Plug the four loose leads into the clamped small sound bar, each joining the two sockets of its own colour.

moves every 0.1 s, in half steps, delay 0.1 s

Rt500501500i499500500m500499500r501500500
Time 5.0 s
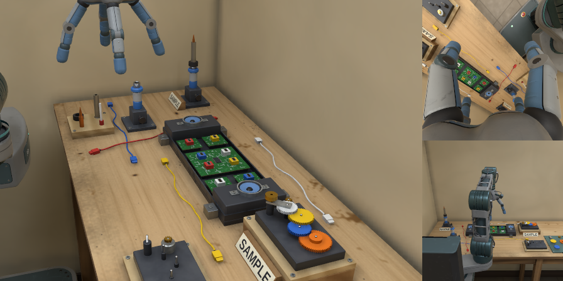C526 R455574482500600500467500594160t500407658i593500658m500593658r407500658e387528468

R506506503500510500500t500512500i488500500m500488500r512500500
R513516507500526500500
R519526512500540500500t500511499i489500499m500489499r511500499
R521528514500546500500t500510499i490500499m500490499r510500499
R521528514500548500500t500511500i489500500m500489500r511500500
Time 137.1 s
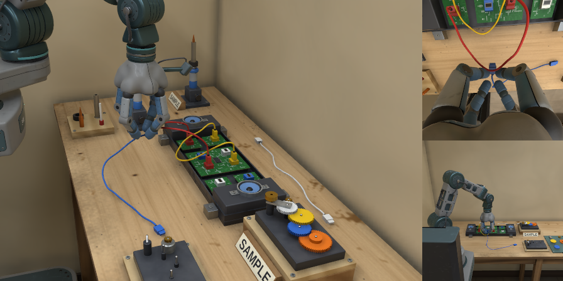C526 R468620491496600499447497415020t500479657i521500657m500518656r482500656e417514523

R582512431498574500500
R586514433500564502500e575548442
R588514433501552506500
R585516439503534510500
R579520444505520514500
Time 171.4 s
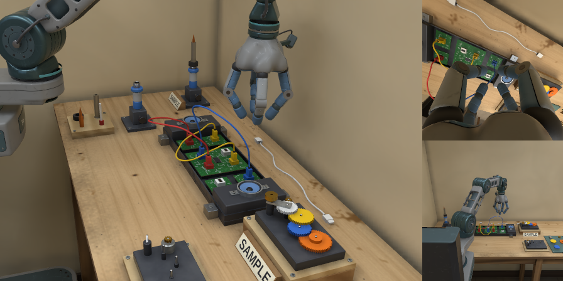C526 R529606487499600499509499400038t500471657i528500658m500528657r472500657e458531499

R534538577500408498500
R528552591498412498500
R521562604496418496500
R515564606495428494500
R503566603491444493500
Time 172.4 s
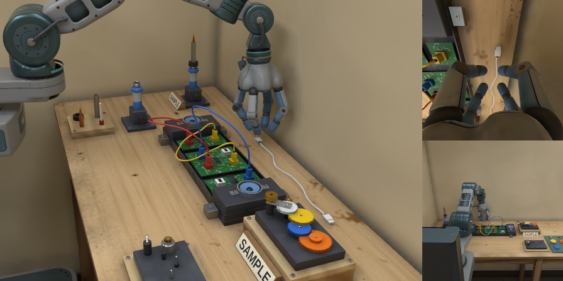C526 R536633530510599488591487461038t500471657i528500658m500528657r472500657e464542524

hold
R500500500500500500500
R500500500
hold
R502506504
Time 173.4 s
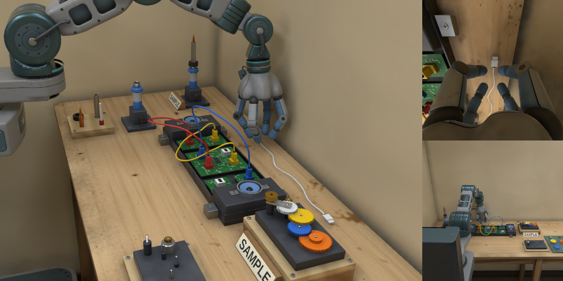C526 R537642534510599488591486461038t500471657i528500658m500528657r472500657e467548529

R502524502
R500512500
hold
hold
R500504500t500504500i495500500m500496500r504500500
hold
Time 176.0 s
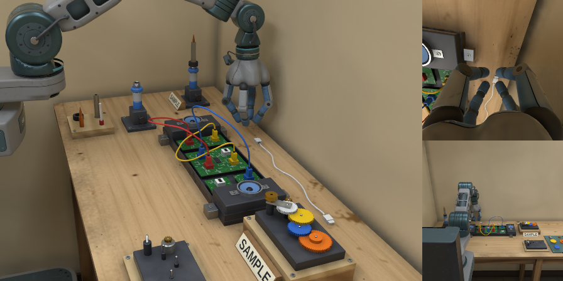C526 R530635544505600494596493471033t500474658i525500657m500525657r475500658e463542530

R533508445498516500500
R531510444498516498500
R528512450496514498500
R519510467
R507506487498504500500
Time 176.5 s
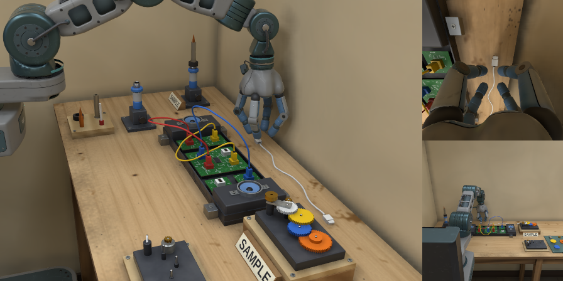C526 R538638532505599491591492460037t500472658i528500657m500528658r472500658e468548525

R500500498
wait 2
R500500500
hold
R500510504
R499526510498504500500
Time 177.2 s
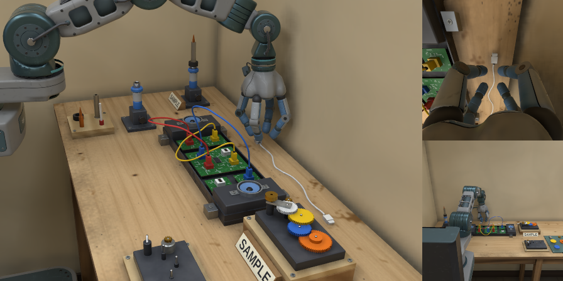C526 R538638532505599491591491460037t500472658i528500657m500528658r472500658e468549526

R499536512496504500500
R499536510
R500524504
R500510500
R500504500
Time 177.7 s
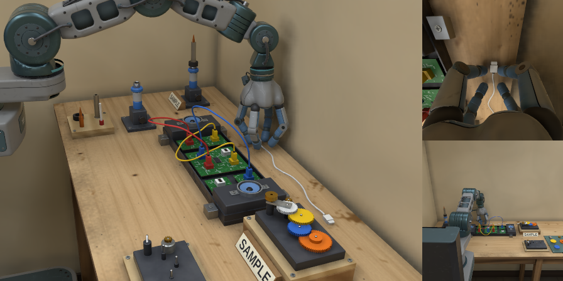C526 R537645534505599489590491458037t500472657i528500657m500528658r472500658e469553528

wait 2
Rt500504500i496500500m500495500r506500500
R502506500
Rt500504500i496500500m500495500r506500500
Rt500504501i496500501m500495500r504500500
Rt500501500i498500500m500499499r501500499
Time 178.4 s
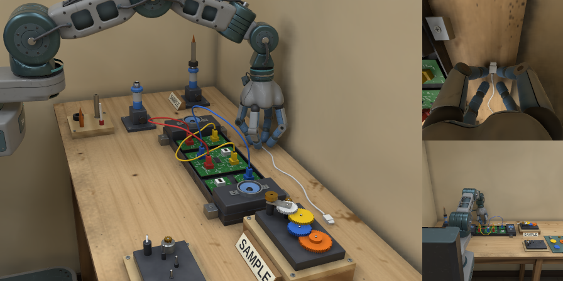C526 R537645534505599489590491458028t500476657i524500657m500523658r477500658e469554528

Rt500502499i496500498m500495498r505500498
Ri496500498r505500498
Rm500496499
Rt500502500
R500502498
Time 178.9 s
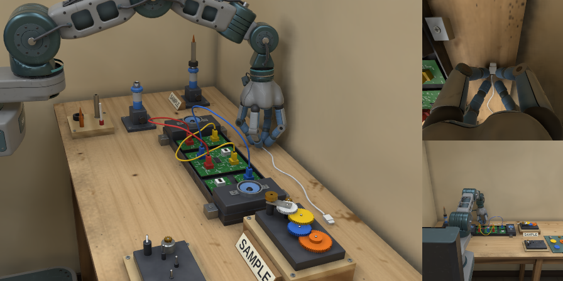C526 R538645534505599489590491458020t500478656i522500657m500518656r483500656e469554528

R500500498
R500496498
R500492498
R500484500
R496474504
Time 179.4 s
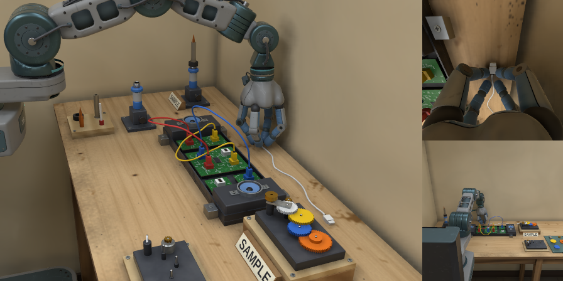C526 R538644533505599489590491458019t500479657i522500657m500517656r484500656e469553528

R491466511502498502500
R479464532504490502500
R465472553506482504500
R454478570508476505500
R451484578508472505500
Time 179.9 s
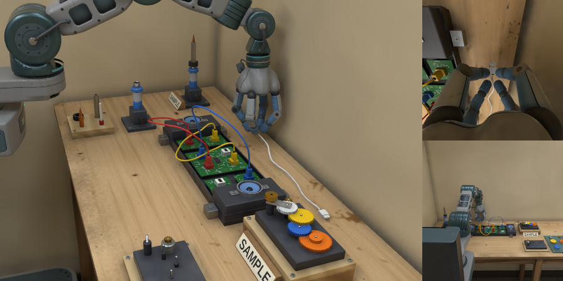C526 R532637542504600492594494466019t500479657i522500657m500517656r484500656e464544531

R451486580506468504500
R453486584504464504500
R453486586502460502500
R455486580502458502500
R460482551500454500500
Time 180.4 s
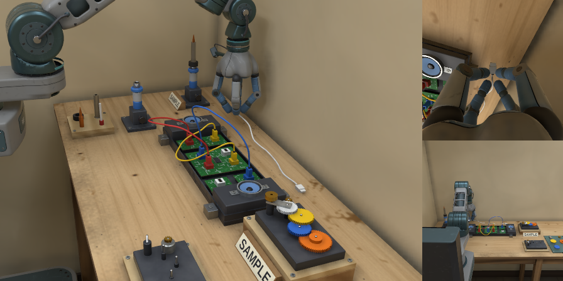C526 R520633564503600497600497497019t500479657i522500657m500517656r484500656e457538539

R467478509498452498500
R485476459496464496500
R502482424496478496500
R512486407496486496500
R512486405496488496500
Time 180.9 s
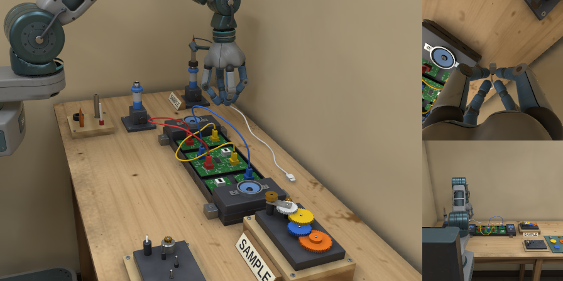C526 R515628560507600496596495527019t500479657i522500657m500517656r484500656e452530535

R512490411498490496500
R511498423498492496500
R506514448498494498500
R502524476
R501520492
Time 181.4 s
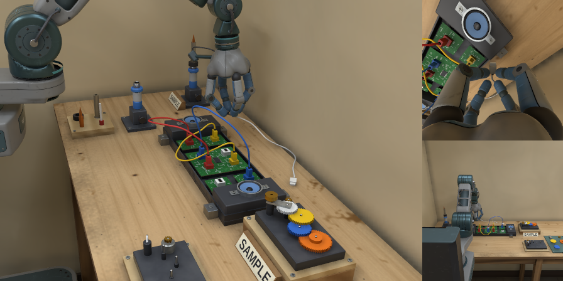C526 R518627539511599496593492536019t500479657i522500657m500517656r484500656e452526524

hold
R500502500500500498500
hold
hold
R500498500
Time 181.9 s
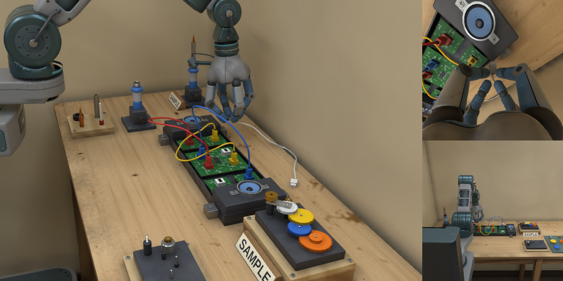C526 R518630538511599495593491536019t500479657i522500657m500517656r484500656e452527523

hold
R498500500
R490506503
R481510506
R479516508
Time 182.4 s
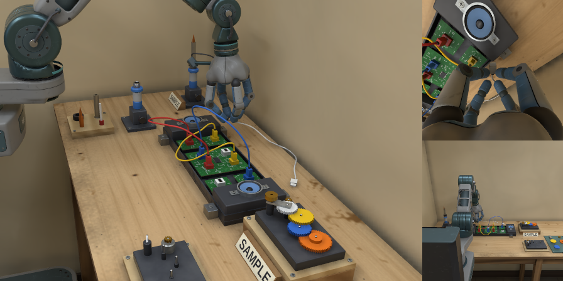C526 R517631539511599495593491536019t500479657i522500657m500517656r484500656e452526524

R485520507
R492524503502500504500
R498522500503500508500
R502518498503500510500
R502514498503500510500
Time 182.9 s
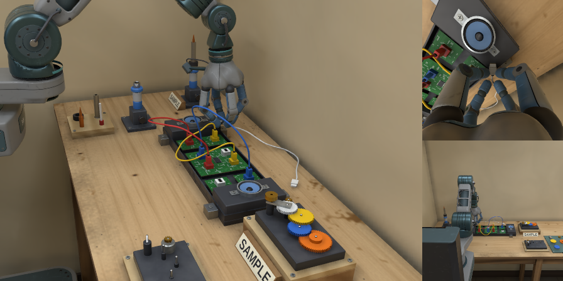C526 R514635540508600497593494536019t500479657i521500657m500517656r484500656e454528524

R500508498
R500506498502500502500
hold
hold
Rt500502499i498499500r501500500
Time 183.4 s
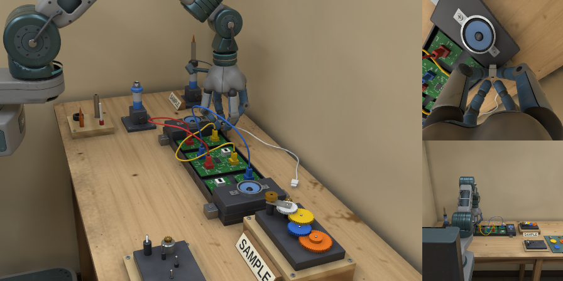C526 R514636540504600499593497536019t500479657i521500657m500517656r484500656e455529523

hold
R500506498500500502500
hold
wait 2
R500498500
R502488498497500494500
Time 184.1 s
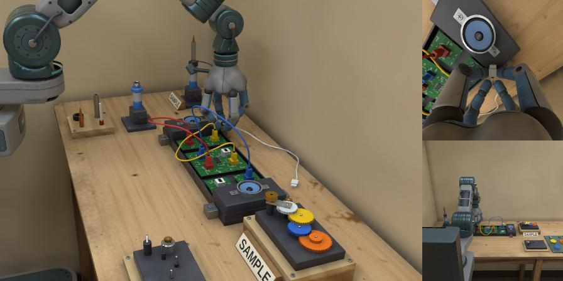C526 R514637540503600499593497536019t500479657i522500657m500517656r484500656e456530523

R508476495492500481500
R515472493485500467500i496500498
R521482492480500452500
R523498490478500450500
R519510492480500456500
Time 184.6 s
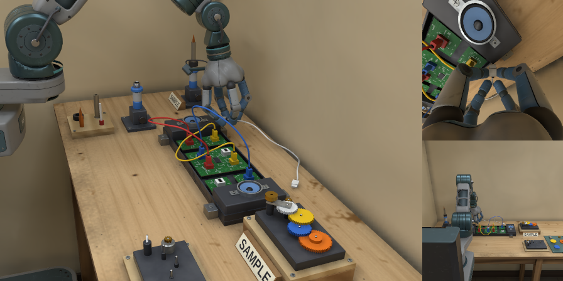C526 R518632538529595488590477537019t500479657i522500657m500517656r485500656e447524528

R513514493484500471500
hold
R502502498
R502500500500502498500
hold
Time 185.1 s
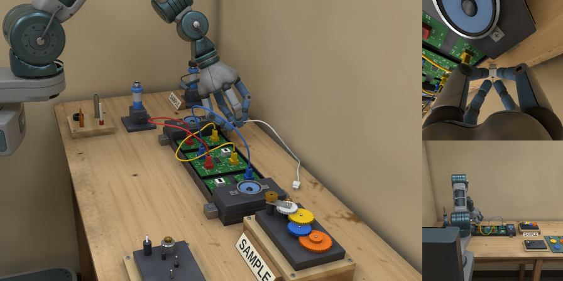C526 R521634537545587480585465540019t500479657i522500657m500517656r485500656e447525533

R500500500
hold
hold
hold
hold
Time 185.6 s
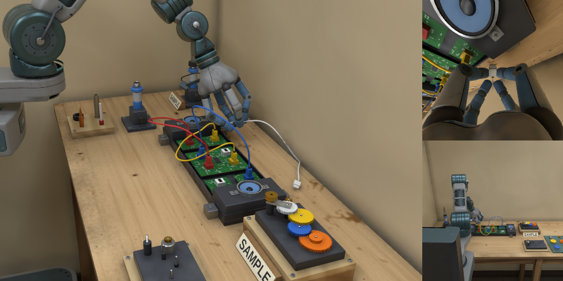C526 R521634537545587480585465539019t500479657i522500657m500517656r485500656e447525533

hold
hold
hold
hold
hold
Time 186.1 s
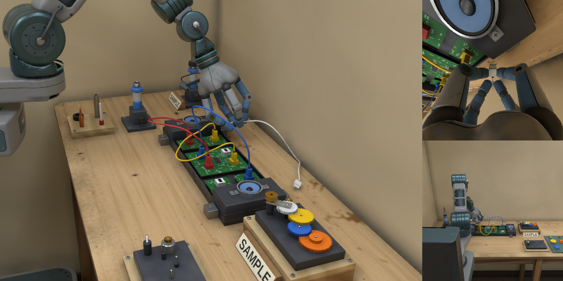C526 R521634537545587480585465539019t500479657i522500657m500517656r485500656e447525533

hold
hold
hold
hold
hold
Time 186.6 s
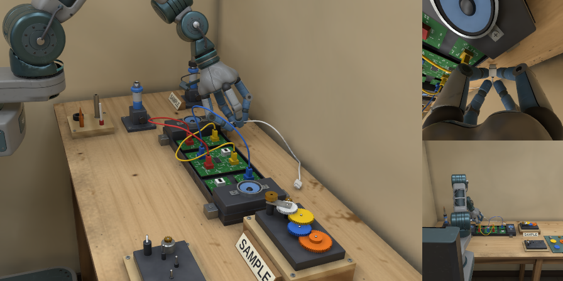C526 R521634537545587480585465539019t500479657i522500657m500517656r485500656e447525533

hold
hold
hold
hold
hold
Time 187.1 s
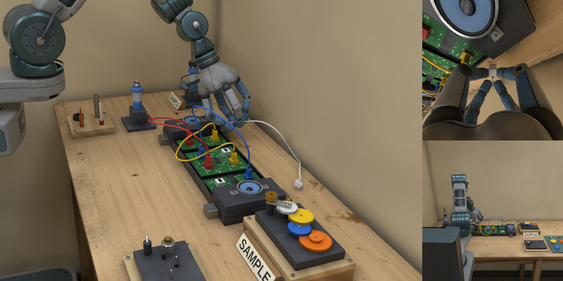C526 R521634537545587480585465539019t500479657i522500657m500517656r485500656e447525533

hold
hold
hold
hold
hold
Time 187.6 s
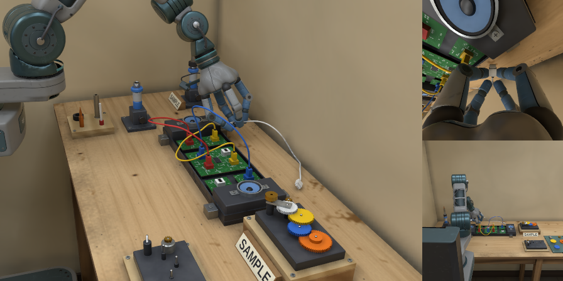C526 R521634537545587480585465539019t500479657i522500657m500517656r485500656e447525533

hold
hold
hold
hold
hold
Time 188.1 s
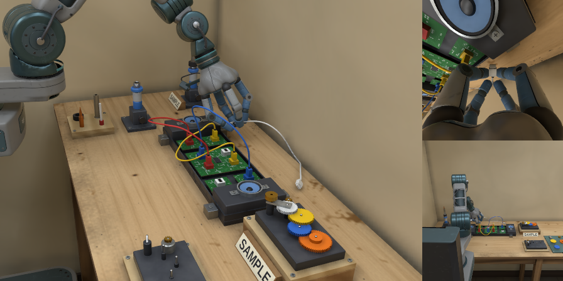C526 R521634537545587480585465539019t500479657i522500657m500517656r485500656e447525533

hold
hold
hold
hold
hold
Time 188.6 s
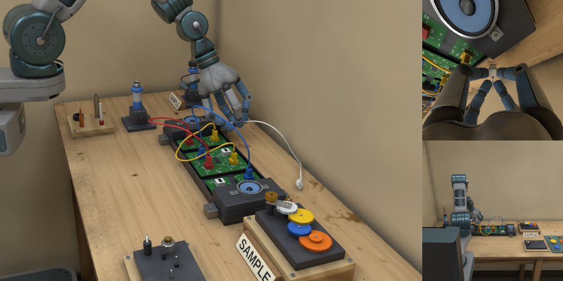C526 R521634537545587480585465539019t500479657i522500657m500517656r485500656e447525533

hold
hold
hold
hold
hold
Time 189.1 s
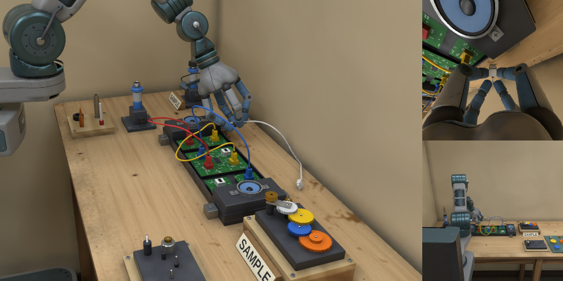C526 R521634537545587480585465539019t500479657i522500657m500517656r485500656e447525533

hold
hold
hold
hold
hold
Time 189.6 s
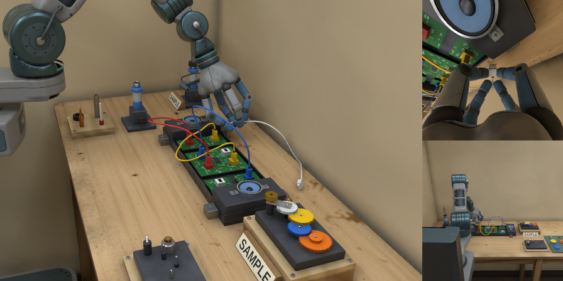C526 R521634537545587480585465539019t500479657i522500657m500517656r485500656e447525533

hold
hold
hold
hold
hold
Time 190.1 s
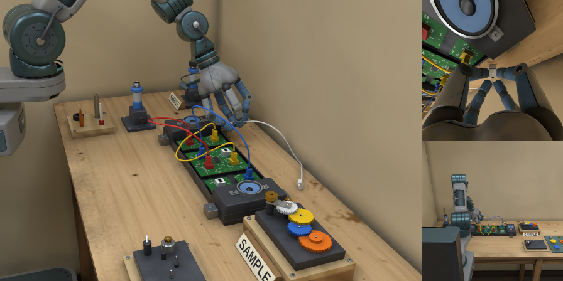C526 R521634537545587480585465539019t500479657i522500657m500517656r485500656e447525533

hold
hold
hold
hold
hold
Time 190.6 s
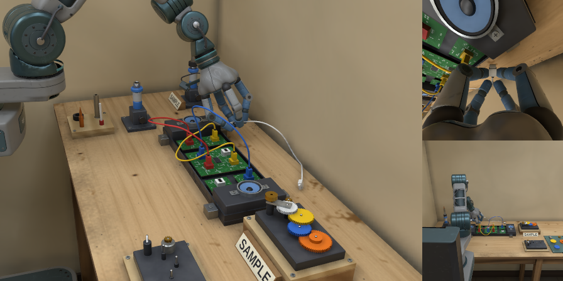C526 R521634537545587480585465539019t500479657i522500657m500517656r485500656e447525533

hold
hold
hold
hold
hold
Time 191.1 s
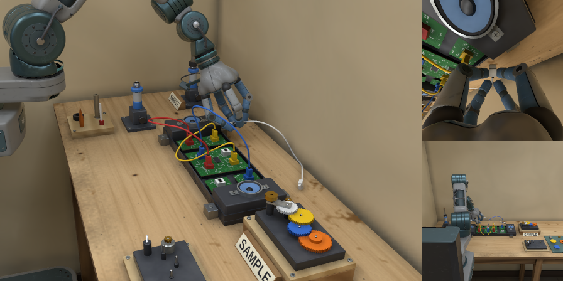C526 R521634537545587480585465539019t500479657i522500657m500517656r485500656e447525533

hold
hold
hold
hold
hold
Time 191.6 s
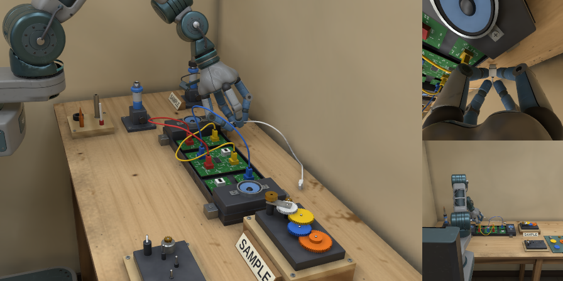C526 R521634537545587480585465539019t500479657i522500657m500517656r485500656e447525533

hold
hold
hold
hold
hold
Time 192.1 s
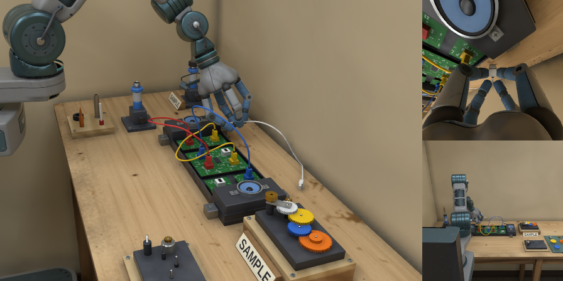C526 R521634537545587480585465539019t500479657i522500657m500517656r485500656e447525533

hold
hold
hold
R498502500
R494506503502500502500
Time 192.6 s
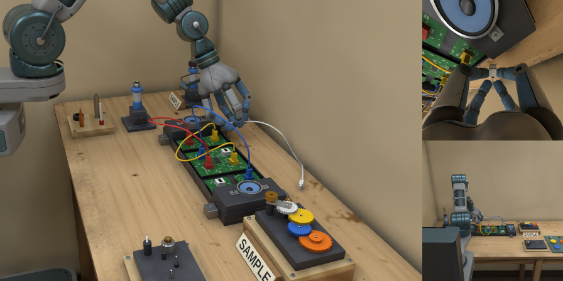C526 R521634537545587480585465539019t500479657i522500657m500517656r485500656e447525533

R487512507501500506500
R485510507
R486504505502500502500
R490498503503500506500
R496498502505500512500
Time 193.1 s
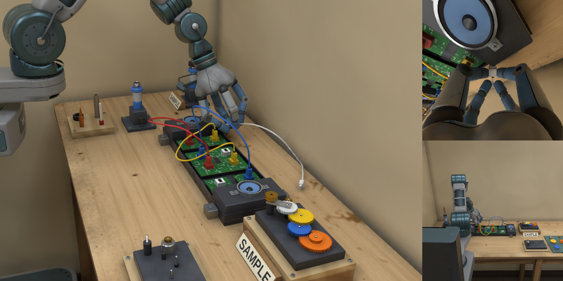C526 R518636538543588481586467539019t500479657i522500657m500517656r484500656e447525533

R500498500507500515500
R500498500507500515500
R500498500507500515500
R500498500507498517500
R500498500509498517500
